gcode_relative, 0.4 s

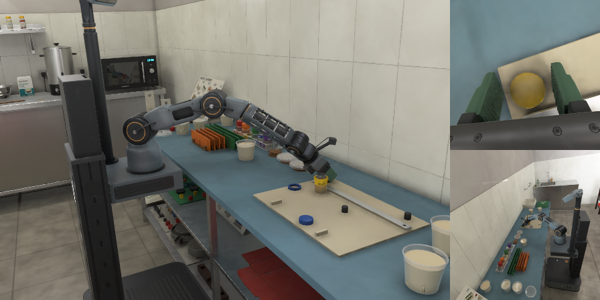R 670 -385 839, 68 -13 -73, -19 -98 0, 60. Base. Camera -293 -1484 1390, 41 86 -30, 89 -44 -4

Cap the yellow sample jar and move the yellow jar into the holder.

G91 G1 X0.1 Y0.0 Z-3.3 A0.0 B0.0 C0.0 S20.0
